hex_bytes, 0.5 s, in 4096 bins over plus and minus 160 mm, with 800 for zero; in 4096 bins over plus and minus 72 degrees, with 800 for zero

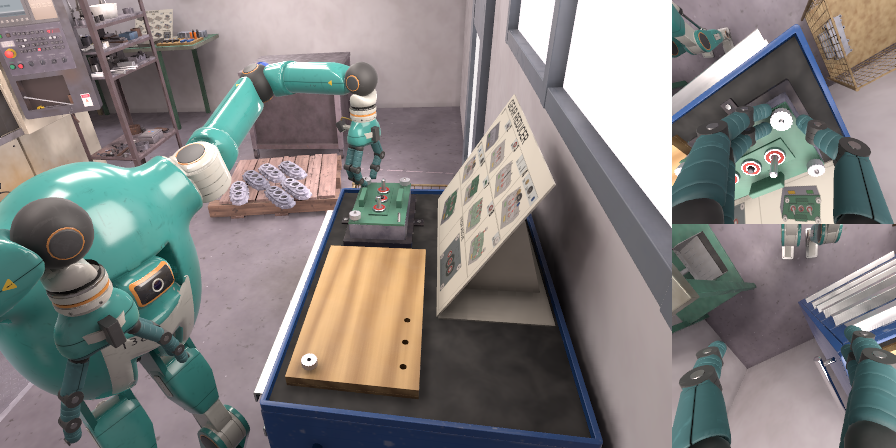R -304 461 388, 0 100 0, 59 0 80, 126, tips 0 -75 146, 12 74 147, -12 74 147. L 35 495 1015, 0 100 0, 72 0 70, 27, tips 0 22 146, 12 -22 147, -12 -21 147. Base. Camera 1534, -4 52 85, 100 8 0

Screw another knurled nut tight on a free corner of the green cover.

8008008008008008000008008008008008008008008008008127EB7F880680626AF748007B2800800847800800843800800800800
